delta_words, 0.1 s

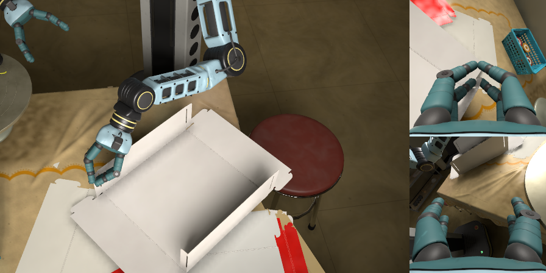R -381 948 1028, 70 52 -48, -70 39 -60, 112, tips 19 -66 131, 19 66 131, -19 66 131, -19 -66 131. L -198 1004 626, -42 65 -64, -90 -41 17, 0, tips 19 7 131, 19 -8 131, -19 -10 131, -19 8 131. Camera 1849, 5 80 60, 100 -6 0

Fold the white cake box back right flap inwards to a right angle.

R right 0 tipaway 0 L right 2 down 1 near 2 tipaway 4 ccw 2 tipright 1t500493496i500511495m500513494r500489494
